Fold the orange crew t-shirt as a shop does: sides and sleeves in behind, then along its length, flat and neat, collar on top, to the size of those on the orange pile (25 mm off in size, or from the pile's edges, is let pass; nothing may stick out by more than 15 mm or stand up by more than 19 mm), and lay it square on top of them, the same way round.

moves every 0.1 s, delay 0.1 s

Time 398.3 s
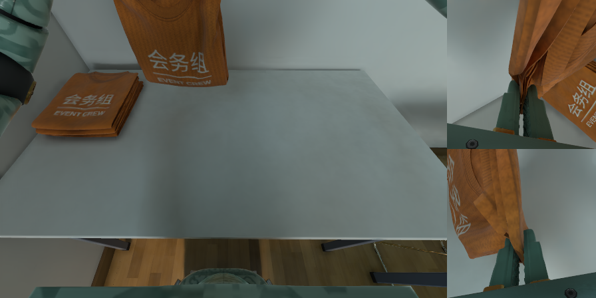C555 R498521373465563570512429570007e578511304 L447520381469564570488571430006e428536305 E500554

Le532522504
Le532519502
Le531515501
L500499499e529512500
Le519507500
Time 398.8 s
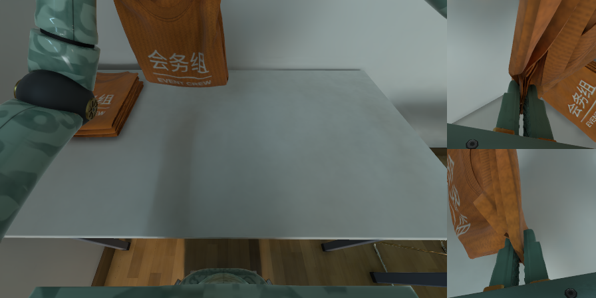C555 R498521373465563570512429570007e578511304 L447521381469564570487571430006e444545306 E500554

hold
hold
hold
hold
hold
hold
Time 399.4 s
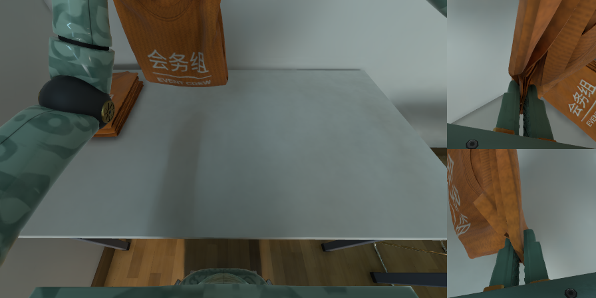C555 R498521373465563570512429570007e578511304 L447520381469564570487571430006e446546306 E500554

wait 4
L501496499501500499500e509501499
L502494500502500499500e520502498
L502495500e527503497
L500499499e529504496
R500499499 L498503498499500501500e528504496
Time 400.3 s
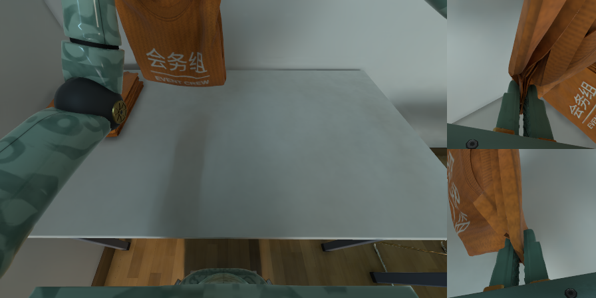C555 R498521373465563570512429570007e578511304 L448519382470563571488572431006e456547305 E500554

L498504498e521503496
L499502499499499501500e511501498
L500499499500499501500
hold
L500499499
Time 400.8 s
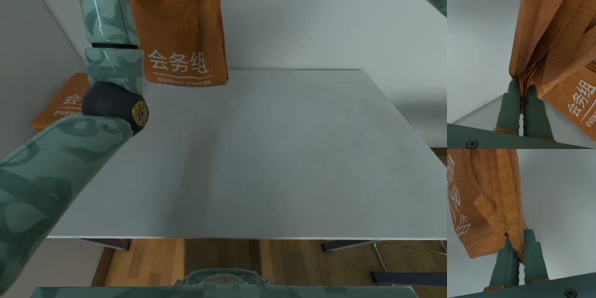C555 R498521373465563570512429570007e578511303 L447520381469564570487570430006e461547304 E500554

hold
hold
B499504502
B496512505
B493522509
B491532513
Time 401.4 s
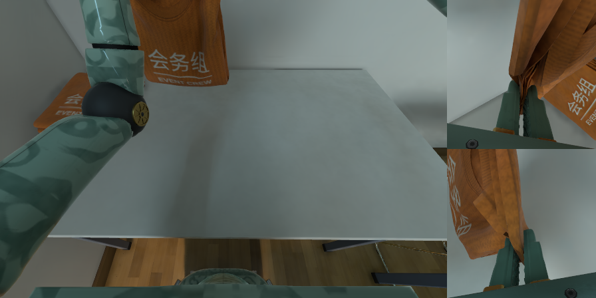C555 R498521373465563570512429570007e575511303 L447521381468564570487570430006e459547303 E500554

B489539517
B486545519
B485550521
B484554522
B483555523
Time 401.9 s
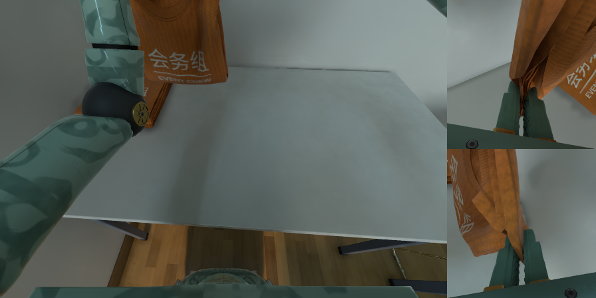C555 R498521373465563570512429570007e574511303 L447520381468564570487571430006e457547303 E500554

B483555523
B485552522
B486548520
B488541517
B490533514
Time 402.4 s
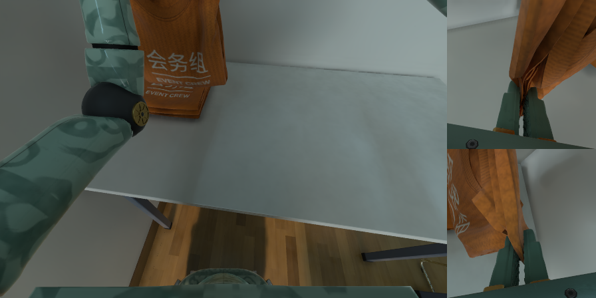C555 R498521373465563570512429570007e576511303 L447521381469564570487571430006e459547303 E500554

B493524510
B496514506
hold
L502499500
hold
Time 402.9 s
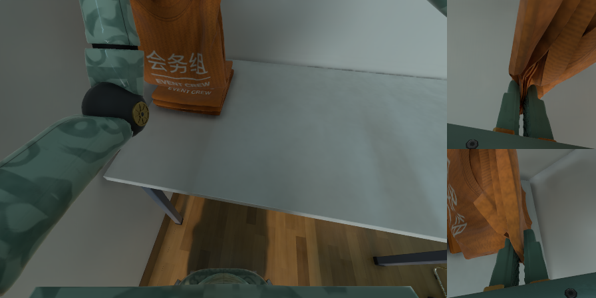C555 R498521373465563570512429570007e578511303 L447521381469564570487571430006e461547304 E500554

hold
hold
hold
hold
hold
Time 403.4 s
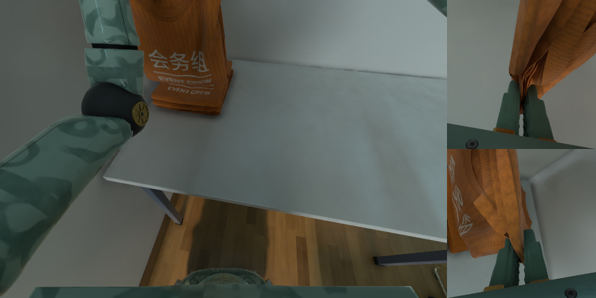C555 R498521373465563570512429570007e578511303 L447521381469564570487571430006e461547304 E500554

hold
hold
hold
hold
hold
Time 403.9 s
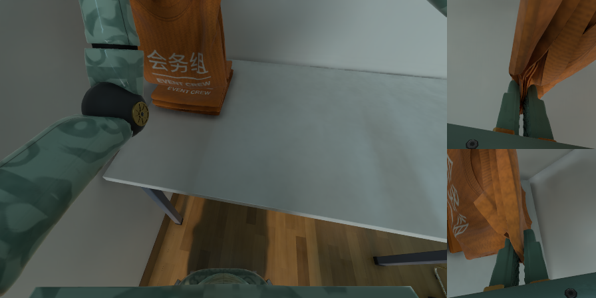C555 R498521373465563570512429570007e578511303 L447521381469564570487571430006e461547304 E500554

hold
hold
hold
hold
hold
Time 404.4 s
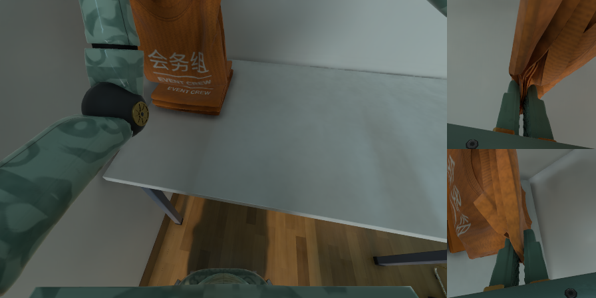C555 R498521373465563570512429570007e578511303 L447521381469564570487571430006e461547304 E500554

hold
hold
hold
hold
hold
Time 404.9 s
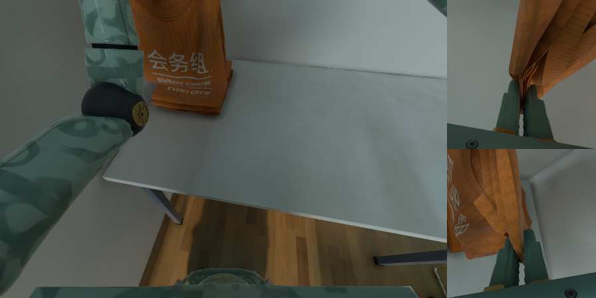C555 R498521373465563570512429570007e578511303 L447521381469564570487571430006e461547304 E500554

hold
hold
hold
R497503496 L497503496
R494508494 L495506493
R493510492 L493508492
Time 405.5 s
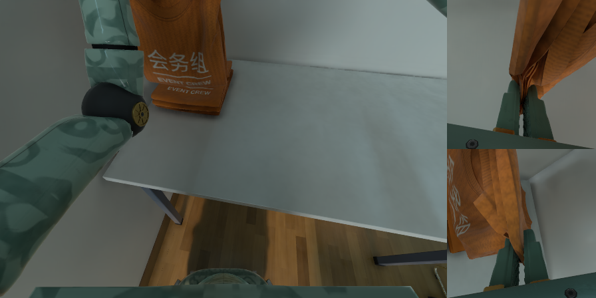C555 R497522372465563570512429570007e578512304 L446521380468564570487571430006e461550304 E500554

R493509492500501500500 L493508493501499500500
R493508492 L493509493
R493508493 L493509493500499501500
R493508493 L493509493
R493509493 L493508493500499501500
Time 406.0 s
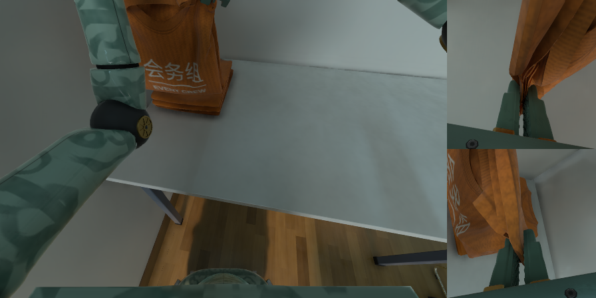C555 R494527369466563570512429570007e577513304 L443526377467563570488571430006e461556302 E500554

R493509492 L493509493
R494509493 L494509493
R496510495 L496511495
R499512497 L498512498
R500513499 L500513499
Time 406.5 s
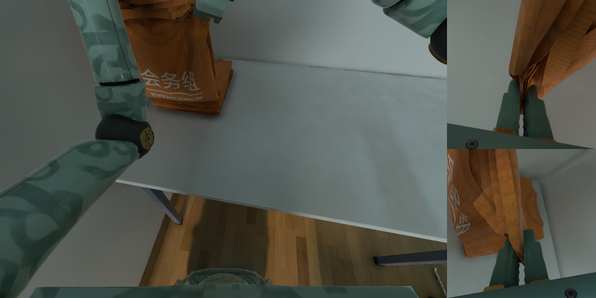C555 R491532366466563570512429570007e576516305 L440532374467563570488571430006e460562301 E500554

R501513499 L500513499
R500513499 L500513499
R500512500 L500512500
R501510504 L501509505
R502506509 L502506509
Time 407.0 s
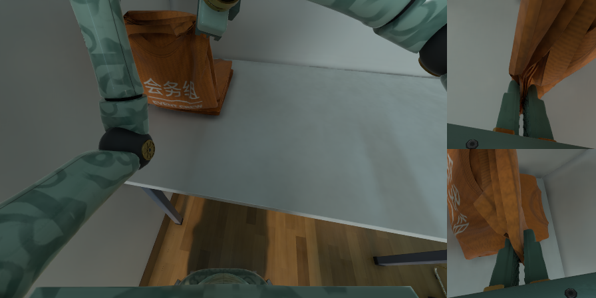C555 R491540367466563570512429570007e577520306 L440539375467563570488571430006e458567299 E500554

R503504512 L502505512
R502504511 L502505512
R503504511 L502504512
R502504512 L503503511
R503504512 L503504511
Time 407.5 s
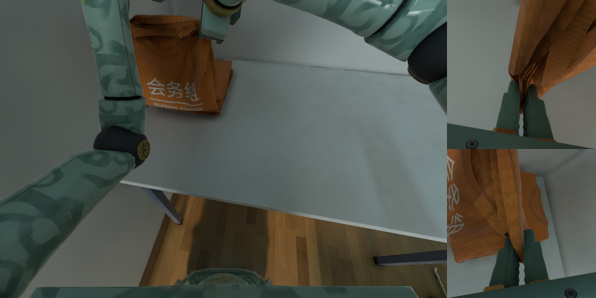C555 R492542373466563570512429570007e576523307 L441542381466563570488570430006e456566300 E500554

R502504511 L502504511
R502502506 L501502507
hold
R500498499
hold
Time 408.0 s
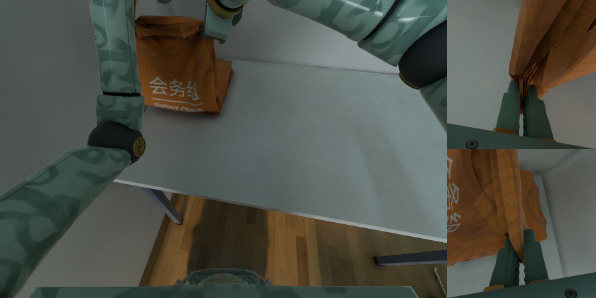C555 R493544377466563570512429570007e575524307 L442543385466563570488571430006e454565300 E500554

hold
hold
hold
R499498499 L499499499
hold
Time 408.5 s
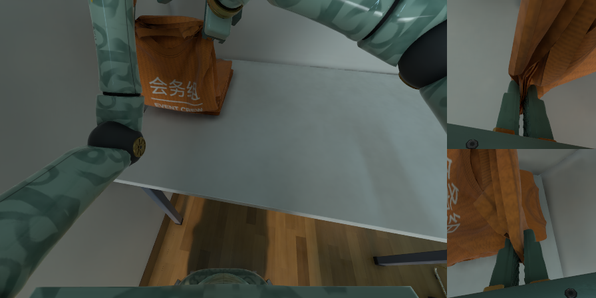C555 R493544377466563570512429570007e575524307 L442543385467563570488571430006e454565300 E500554

hold
hold
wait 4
R501502506 L501503506
R503505512 L502506513501499501500
R503507516 L502507516
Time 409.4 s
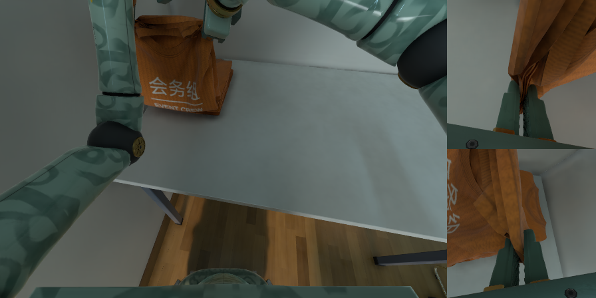C555 R493544379466563570512429570007e574525307 L442544387466563570488571430006e453564301 E500554

R503506516500500500500 L502505515
R503505515 L503505515
R503505514 L503506515
R503506515 L503506515
R503506515 L502506515
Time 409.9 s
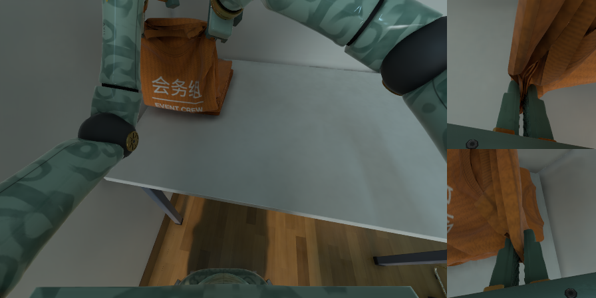C555 R494548387466563570512430570007e570528308 L443548395465563570488571430006e451560303 E500554

R503508515 L502508515
R503510514 L503509515
R504511514 L503511514
R503510514 L503511514
R503510515 L503511514
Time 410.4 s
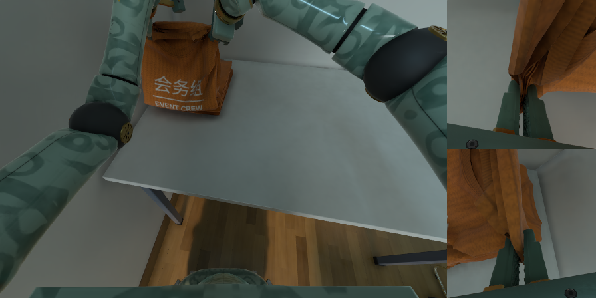C555 R496554395466563569512430570007e566532308 L445553403465563570488571430006e450555304 E500554

R503510515 L503510514
R503511514 L503510514
R503511514 L503511515
R503510514 L503511515
R503509514 L503509513
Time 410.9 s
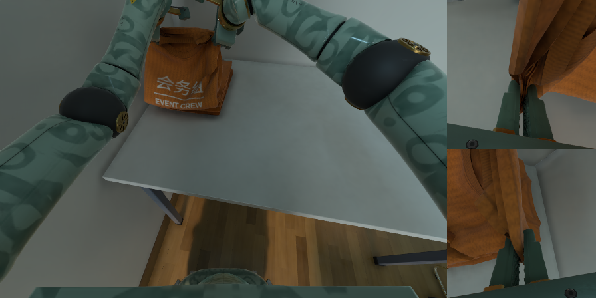C555 R497560403466563569512430570007e559535308 L446559411465563570488571430006e451547306 E500554

R502506508 L502505508
hold
hold
hold
hold
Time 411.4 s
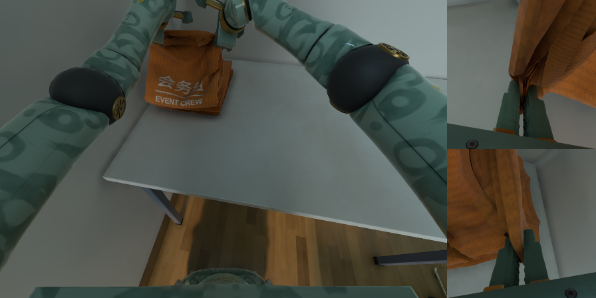C555 R497562406466563570512430570007e556535307 L447562414465562570488571431006e452543306 E500554

R500499500
hold
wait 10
R500499498 L500499498
R500499497 L500499497 B501500500
R500499496 L499499496 B503500500
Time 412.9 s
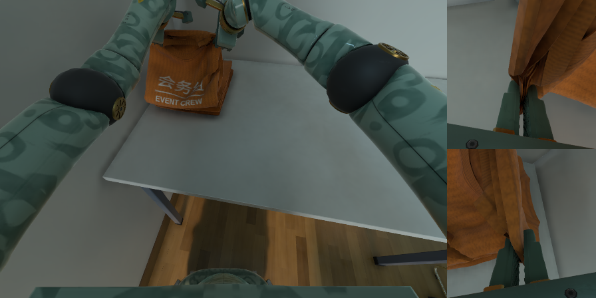C555 R497562406466563570512430570007e556536308 L447562414466562570488571431006e452544306 E500554

R499499496 L499500496 B505500500
R499499495 L499500495 B506499500
R499499493 L499499493 B507499500
R500499490 L499499491500500500500 B508499500
R499499490 L499499490 B509498500
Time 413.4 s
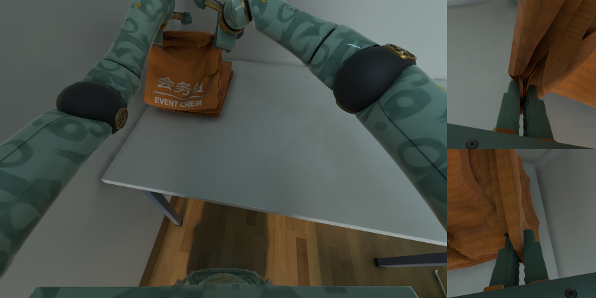C555 R497562403466563570512429570007e560536308 L446562412466562570488571431006e450551306 E500554

R498499489 L498500489 B510498500
R499499488 L498499488 B511498500
R498499487 L497499487 B512498500
R497499486 L497499487 B513498500
R498499485e512496500 L498500486 B514498500
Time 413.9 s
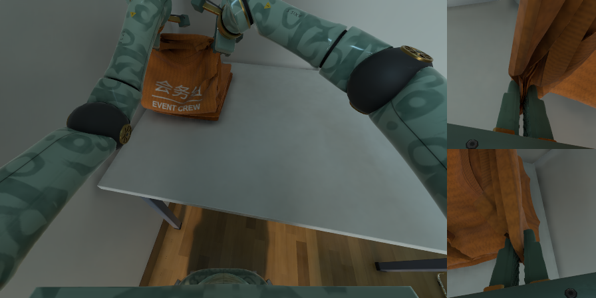C555 R496562398466563570512429570007e566537309 L445562406466563570488571431006e449560304 E500554

R498499485 L498500485 B515498500
R498499484 L498499484 B516498500
R497500483 L497499484 B516497500
R497500483 L497499483 B516497500
R497499482 L498499482 B517497500
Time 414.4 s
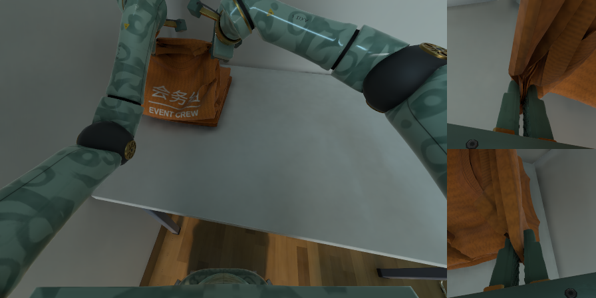C555 R495562390466563570512429570007e572536309 L444562398466563570488571431006e449568300 E500554

R498498482 L498499482 B518497500
R497499483 L497500483e498512494 B518497500
R498500483 L497499483 B517498500
R497499482 L497499482 B517498500
R496499481 L498499482 B517497500
